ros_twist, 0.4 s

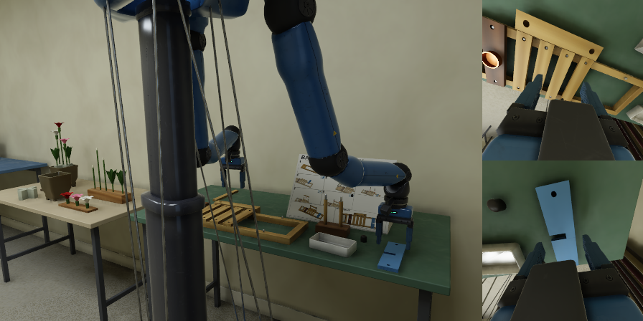R 513 -272 854, 0 0 -100, 31 -95 0, 76. L 379 381 955, 0 0 -100, 48 -88 0, 76. Base. Camera -507 -740 1306, 63 76 -17, 77 -64 -2

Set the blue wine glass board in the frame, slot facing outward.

right_twist: {linear: {x: 0.003, y: 0.000, z: -0.085}, angular: {x: 0.00, y: 0.00, z: 0.00}}
right_gripper: {position: 0.076}
left_twist: {linear: {x: 0.000, y: 0.000, z: 0.000}, angular: {x: 0.00, y: 0.00, z: 0.00}}
left_gripper: {position: 0.076}
cmd_vel: {linear: {x: 0.000, y: 0.000}, angular: {z: 0.000}}
